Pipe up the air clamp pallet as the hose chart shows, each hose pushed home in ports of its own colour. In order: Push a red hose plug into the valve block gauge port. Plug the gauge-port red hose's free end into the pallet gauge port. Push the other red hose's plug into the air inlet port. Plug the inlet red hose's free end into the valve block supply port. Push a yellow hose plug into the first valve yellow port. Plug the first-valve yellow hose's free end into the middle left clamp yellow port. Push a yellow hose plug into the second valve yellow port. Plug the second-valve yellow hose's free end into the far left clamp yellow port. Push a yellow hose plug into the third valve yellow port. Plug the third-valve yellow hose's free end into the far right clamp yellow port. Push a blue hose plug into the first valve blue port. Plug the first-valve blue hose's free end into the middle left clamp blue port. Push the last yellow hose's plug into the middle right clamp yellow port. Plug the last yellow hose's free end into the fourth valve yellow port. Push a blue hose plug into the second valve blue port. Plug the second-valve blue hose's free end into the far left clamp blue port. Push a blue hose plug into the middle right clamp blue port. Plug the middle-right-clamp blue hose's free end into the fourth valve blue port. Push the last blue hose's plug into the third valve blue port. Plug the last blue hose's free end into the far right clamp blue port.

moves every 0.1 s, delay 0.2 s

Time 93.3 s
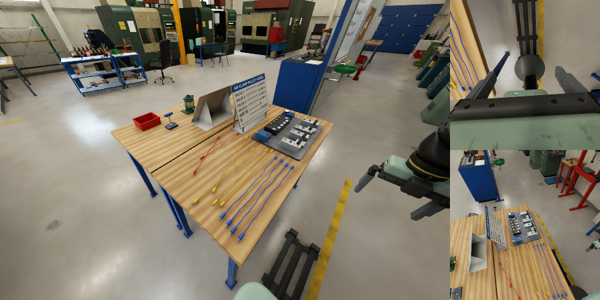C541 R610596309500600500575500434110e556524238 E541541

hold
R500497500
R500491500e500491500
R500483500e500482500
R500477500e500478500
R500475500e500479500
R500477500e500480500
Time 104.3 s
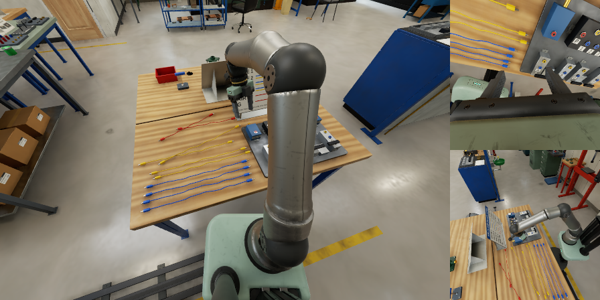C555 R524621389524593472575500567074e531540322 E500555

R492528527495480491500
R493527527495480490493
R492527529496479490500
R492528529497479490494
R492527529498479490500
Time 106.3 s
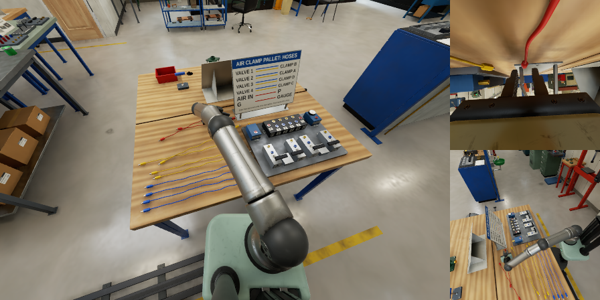C555 R510673441579553532462500593025e499603348 E500555

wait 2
R506501502
R511503504500501500500
R514505505
R513508505500501500500
R509510503
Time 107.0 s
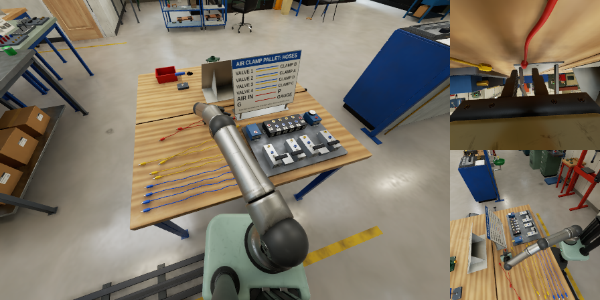C555 R513674442579553531463500593025e500604349 E500555

R504511501
R500507501
R500505500
hold
R500506500500500501475
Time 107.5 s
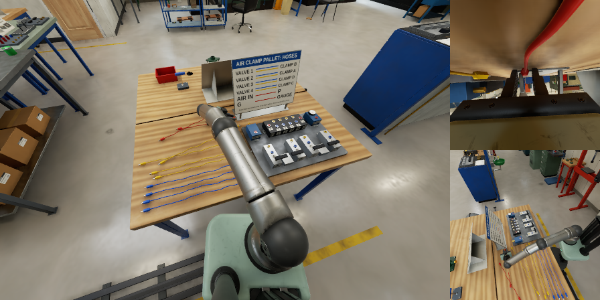C555 R517678443579553531464500593025e502608350 E500555

hold
hold
hold
hold
hold
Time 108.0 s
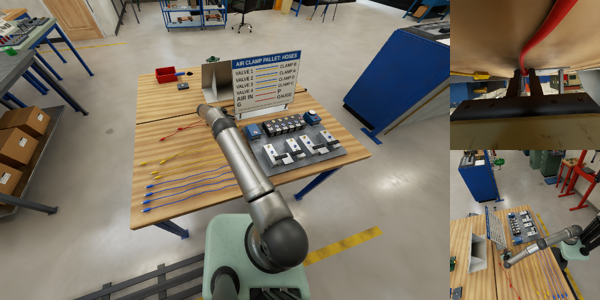C555 R517678443579553530464500593014e502608350 E500555

R494501497
R489494491499500502500
R484484481499502503500
R484475474499505504500
R485470467498507505500
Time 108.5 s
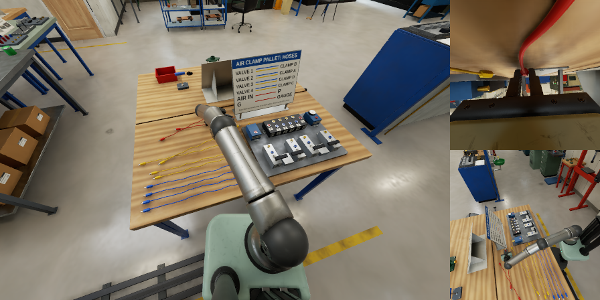C555 R514676440579554530464500593014e501605349 E500555

R486465461497508506500
R489460457497509508500
R490459455497511509500e513447482
R490459454498512510500
R489459453498512510500
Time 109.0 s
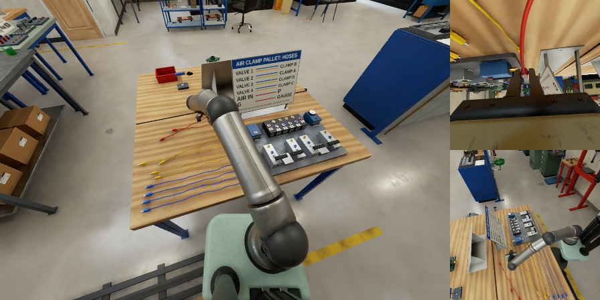C555 R506658420575564518477499597014e500579342 E500555

R488459452498511509500
R489460452498511509500
R492462451499511510500
R495464448499512510500
R500467446500512510500
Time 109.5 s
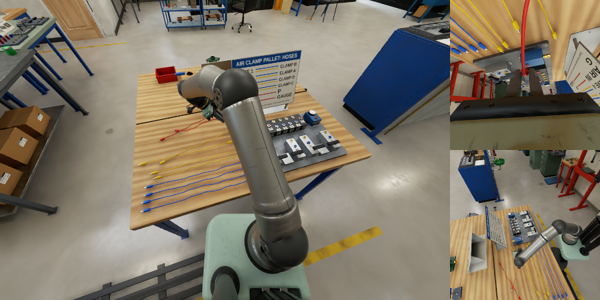C555 R501636394564577502498499600014e508552328 E500555

R504470445500511510500
R507471444500511509500
R509472446501511509500
R514477454501511510500
R521482463501511510500
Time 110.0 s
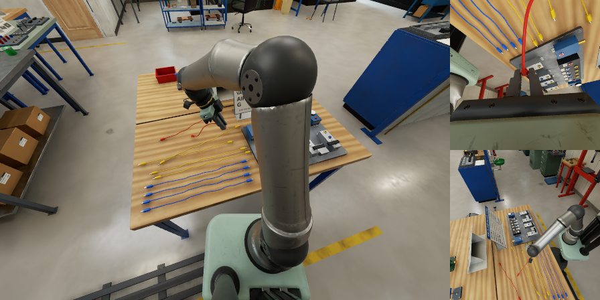C555 R502619364548587492518499598014e520531305 E500555

R530489478502511509500
R539494491503511509500
R548501504503511509500
R554506513503511509500
R556509518504511508500
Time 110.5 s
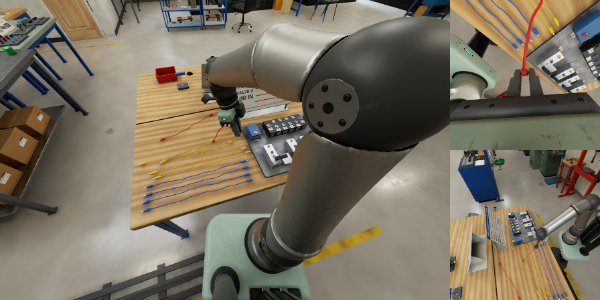C555 R518612351529595488538500593014e533522282 E500555

R556511519505510508500
R556513520506510508500
R556515521506511507500
R555516521506511507500
R555517521506510507500
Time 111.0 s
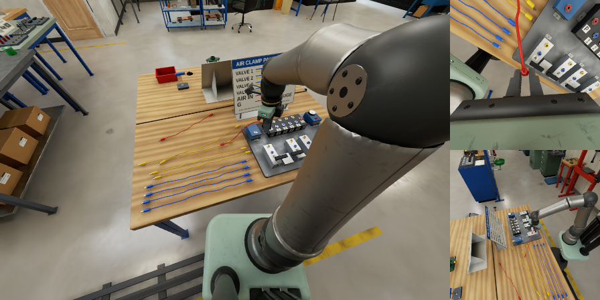C555 R549618361511599492556500583014e540521283 E500555

R555518522507510507500
R555518522507511507500
R556517521507511506500
R556517520507510506500
R556516518508510506500
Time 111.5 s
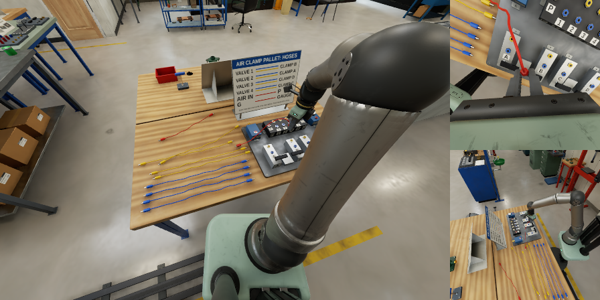C555 R579628373496600503572501570014e549526297 E500555

R557516516508511506500
R556515515508511505500
R554514517509511505500
R545513524509511505500
R535513532509510504500
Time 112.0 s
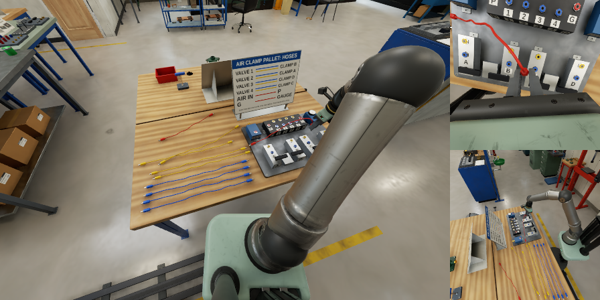C555 R611637383488597518584501554014e566535309 E500555

R521513543509510504500
R509512551509511504500
R498513557510511503500
R490514560510510503500
R487516554508509503500
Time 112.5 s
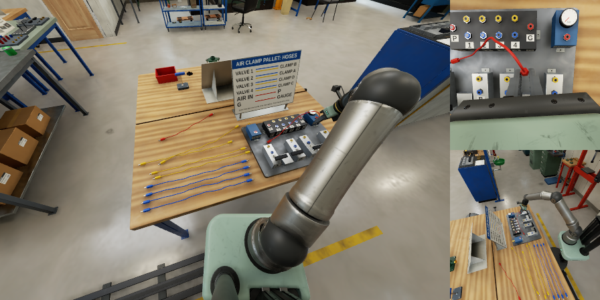C555 R625644404485592537593500536014e580549319 E500555

R488518545507507502500
R489518533506506501500
R491517523504504501500
R494514513
R497511504e498506505
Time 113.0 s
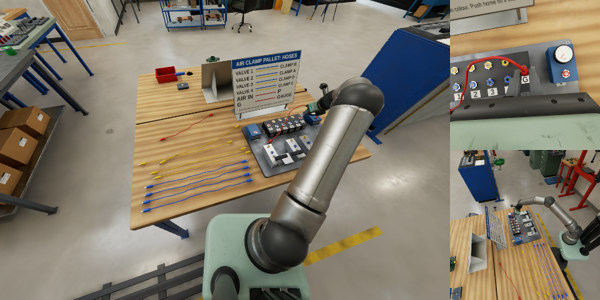C555 R620653428488586550598500522014e582562330 E500555

R498505501
hold
R499501500500500500500
hold
hold
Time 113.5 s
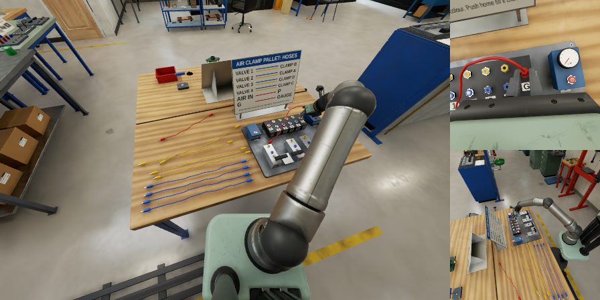C555 R619657430488585551598500521014e582565333 E500555

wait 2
R500501500
R499503499
R499505499
R500505499
R501505500
R500505500
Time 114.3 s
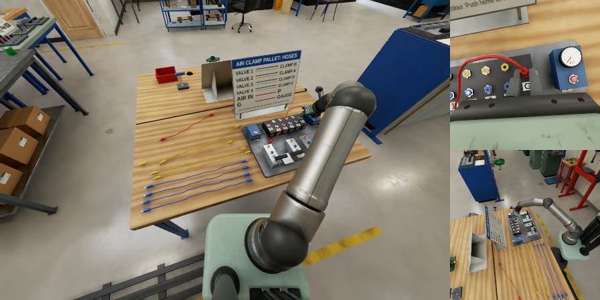C555 R619659429488585551598500521014e582565333 E500555

R500507500
R500508500
R500510500
R500509500
R500511500
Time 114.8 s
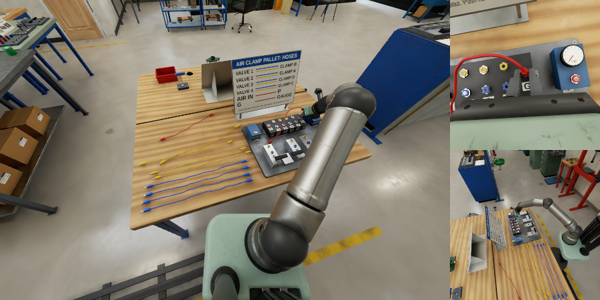C555 R619661429488585551598500521014e583566333 E500555

R500513500
R500515500
R500517500
R500501501500500500500
R500501500499500500500
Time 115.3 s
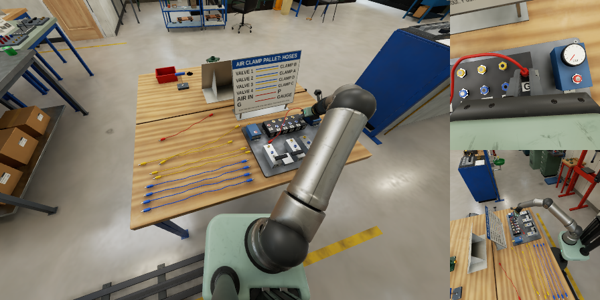C555 R619662430488584552598500522014e584567333 E500555

hold
hold
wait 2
R500501500499500500510
hold
hold
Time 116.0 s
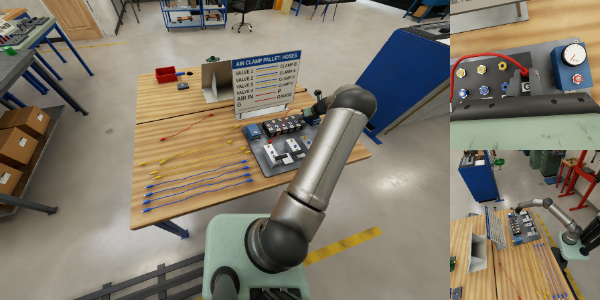C555 R619662429488585552598500521014e584567333 E500555

hold
hold
R500495498
R501489495
R500484491499501499500
R498481488497501499500
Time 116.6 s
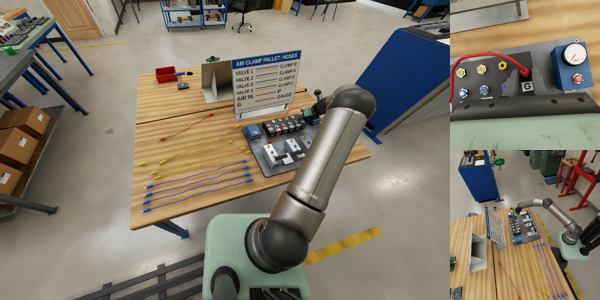C555 R619662429488585551598501522024e583567333 E500555

R493479487494503499500
R490480484490504499503
R482482483486506498500
R477485481483508498500
R472488481480508498500
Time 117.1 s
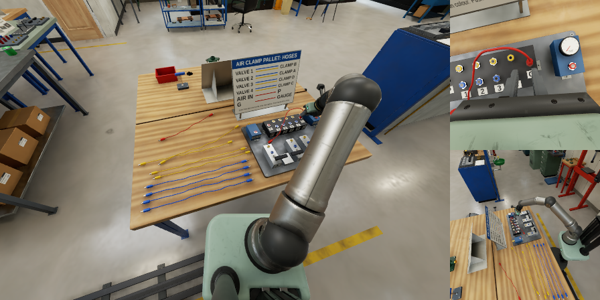C555 R617651422492589544598501517027e576557330 E500555

R470492480479509498500
R468494479478510499500
R467496478478510500503
R467500479478509500500
R467502479478509501500
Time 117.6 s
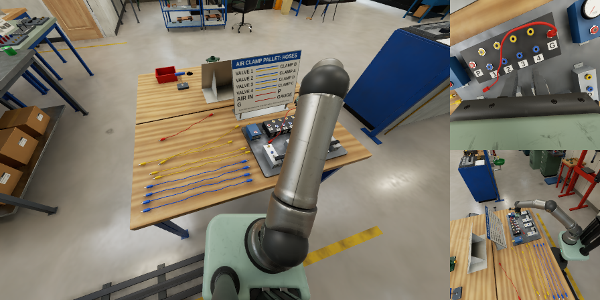C555 R602645411499599510600501501027e557553334 E500555

R467505479478509503500
R468508480478509504500
R468513481478510504500
R469517482479510504500
R473520483480509505500e497531519
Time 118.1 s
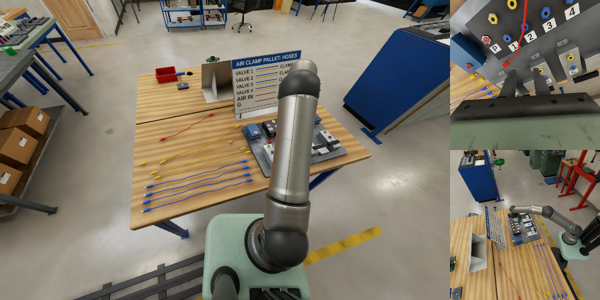C555 R584647399494596471599501483030e548560341 E500555

R477523486481508506500
R482523490485506506500
R487522492489505505503
R492519495493504503500
R496516498496502501500
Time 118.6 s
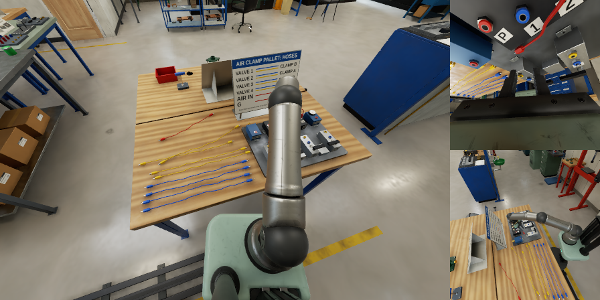C555 R570658391480578441595500468030e548576350 E500555

R499509499498501501500
hold
R500500500500500500500
hold
hold
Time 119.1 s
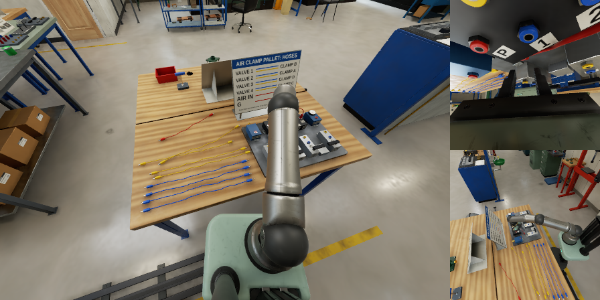C555 R568664390475573436593501464033e549583352 E500555

hold
R500501500502505499500
R499503500504510498497
R499504499505513497500
R499505499506515497500
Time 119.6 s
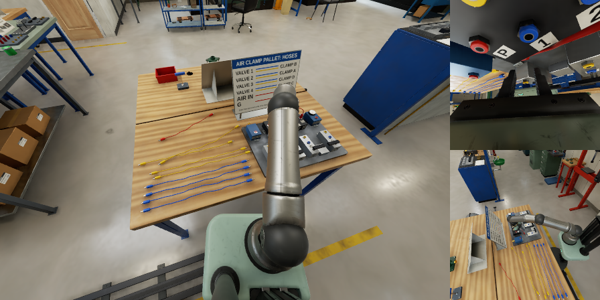C555 R568664390474574438592500461033e549582352 E500555

R499505500506517496500
R499505499506517495496
R499505500506517495500
R500504500506517495500
R501506499505515495500
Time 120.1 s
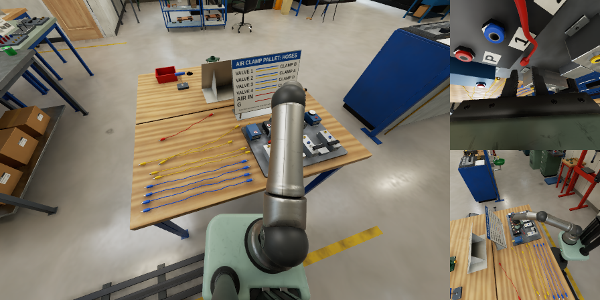C555 R567667389463582455577500436026e549573348 E500555

R500509499504513496500
R500512500502509497500e495500501
R500514500
R500512500
R500508500
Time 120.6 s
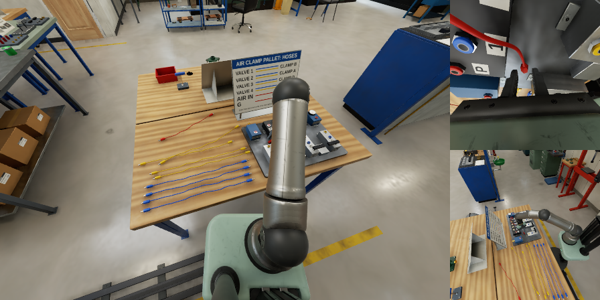C555 R567671389461588472558500418026e547567346 E500555

hold
hold
R500502500500500500475
hold
hold
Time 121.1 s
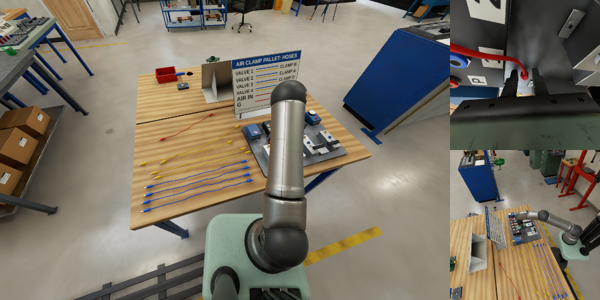C555 R567675389461588472558500418025e548569347 E500555

hold
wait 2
R500495501501500499500
R501487504501499498500
R504478510502497497500
R507472517504495495500
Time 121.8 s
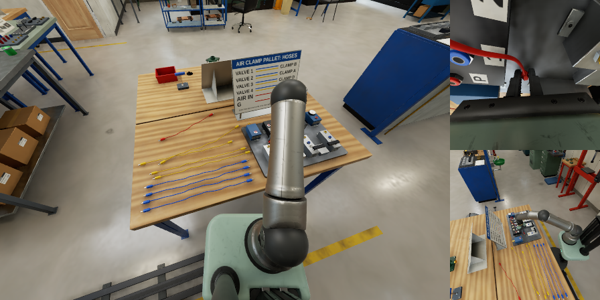C555 R567673389462588473558500418013e547569346 E500555

R511465524507492492500
R513460531509490489500
R516457538511489488500
R517457541512488488500
R519458541513487488500
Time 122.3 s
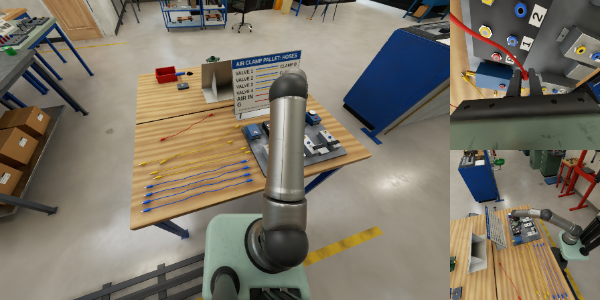C555 R573655402478596480568500427013e544563343 E500555

R520462540514487489500
R526470539514487489500
R533479537515488490500
R541491533515488491500e513507503
R548500530516487491500
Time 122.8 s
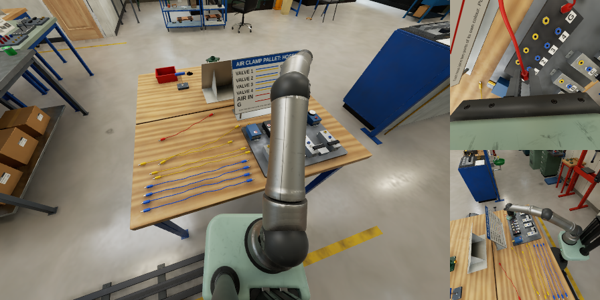C555 R585635424502600503584500446013e545562342 E500555

R552508525517487492500
R555512519517487493500
R555515511517487494500
R554518503518488495500
R553519493518488496500
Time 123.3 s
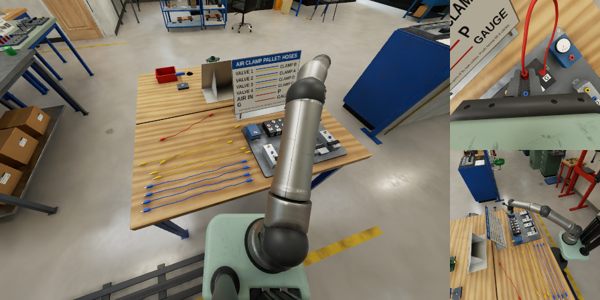C555 R612637438512593534595500468013e557566343 E500555

R550520487517488497500
R543521485515489498500
R535521486513491499500
R525520489509494499500
R516519493506496500500e524512490
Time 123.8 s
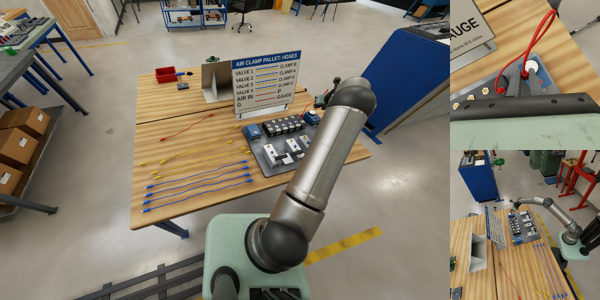C555 R638647434506578562599500490013e582565333 E500555

R507516497503498500500
R503513498
hold
R499502500
hold
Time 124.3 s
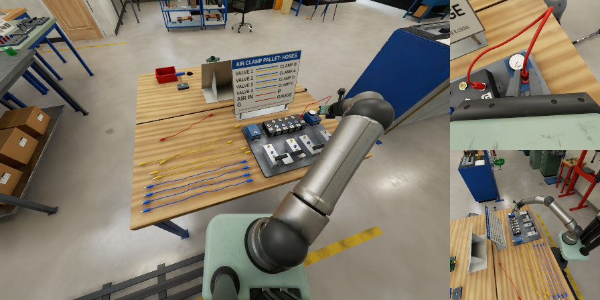C555 R645655432504573568600500495013e594570328 E500555

R500501500
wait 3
R500501500
R499503500
R499505500
R500506500
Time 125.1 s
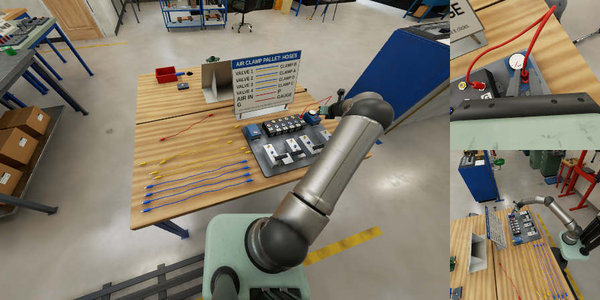C555 R644656432504573568600500495013e594570328 E500555

R500506500
R500505500
R500505500
R500506500
R500507500
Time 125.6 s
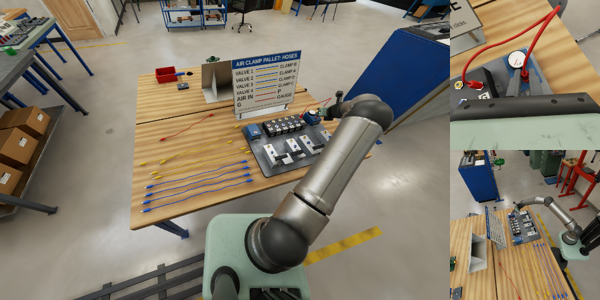C555 R644659432504573568600500495013e595572328 E500555

R500509500
R500511500
R500511500
R500513500
R500514500
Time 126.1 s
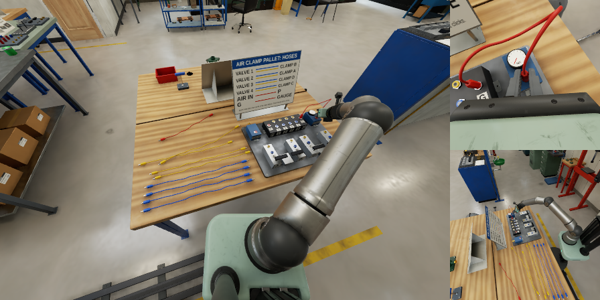C555 R644660432504572569600500495013e596573328 E500555

R500516500
R500517501
R500501501500500500500
R500501500499500500500
hold
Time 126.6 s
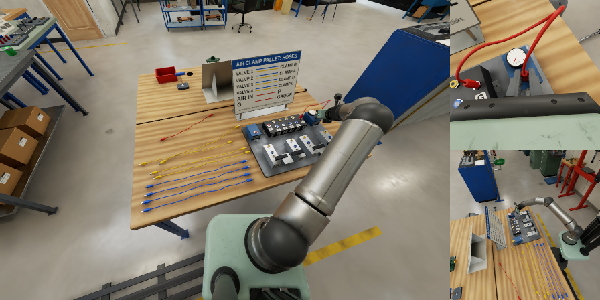C555 R645661432504572569600500495013e597574328 E500555

hold
hold
hold
R500501500499500500511
hold
hold
